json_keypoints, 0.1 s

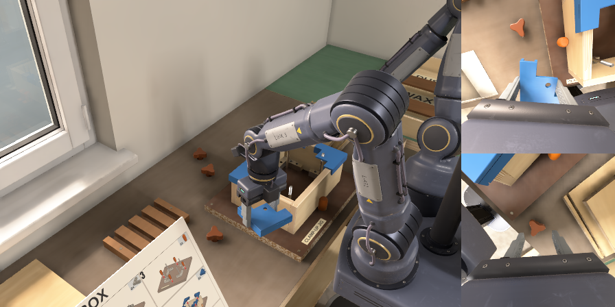R 278 -253 68, 1 0 -100, 82 -57 0, 57. L 341 238 136, 0 0 -100, -33 -94 0, 69. Base. Camera -67 907 908, 48 -64 -60, -80 -60 1
{"right": {"points": [277.6, -253.0, 187.8, 246.4, -231.0, 67.6, 310.1, -274.9, 67.9]}, "left": {"points": [341.7, 237.5, 256.3, 326.5, 195.7, 136.2, 355.9, 280.1, 136.4]}, "base": [0.0, 0.0, 0.000]}

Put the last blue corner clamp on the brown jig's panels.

{"right": {"points": [277.5, -252.9, 187.9, 246.3, -230.8, 67.7, 310.0, -274.8, 68.0]}, "left": {"points": [341.3, 194.2, 273.7, 332.4, 158.3, 153.7, 348.7, 230.8, 153.8]}}
